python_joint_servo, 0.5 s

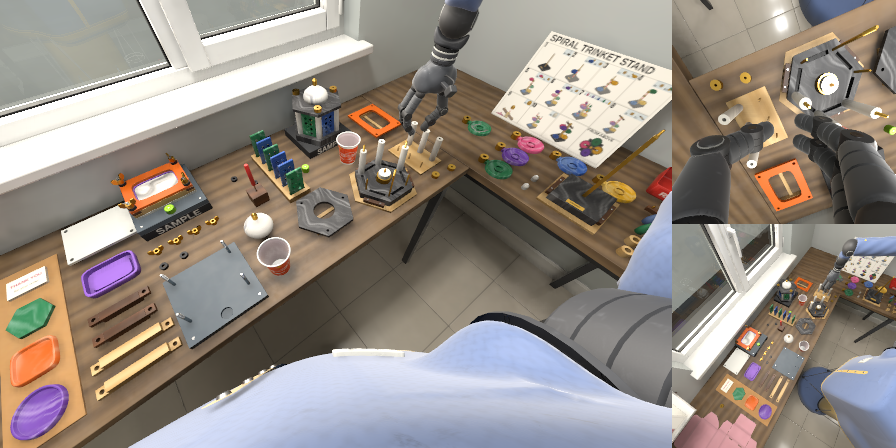R joints 122 52 -127 105 -71 19 49, 743 -389 173, 0 8 -100, -2 100 8, 25, tips 0 -25 177, 15 23 178, -15 23 178. Torso joints 605. Base. Camera 126 -21 648, 55 -10 -83, -19 -98 0
arm.servo_j([2.137, 0.903, -2.219, 1.832, -1.242, 0.325, 0.854])
arm.gripper.move(0.025)
arm.move_thumb(0.000, -0.025, 0.177)
arm.move_index(0.015, 0.023, 0.178)
arm.move_middle(-0.015, 0.023, 0.178)
torso.move(0.605)
base.move(0.000, 0.000, 0.000)

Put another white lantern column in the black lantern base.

arm.servo_j([2.118, 0.969, -2.294, 1.700, -1.240, 0.319, 0.552])
arm.gripper.move(0.026)
base.move(0.000, 0.000, -0.001)
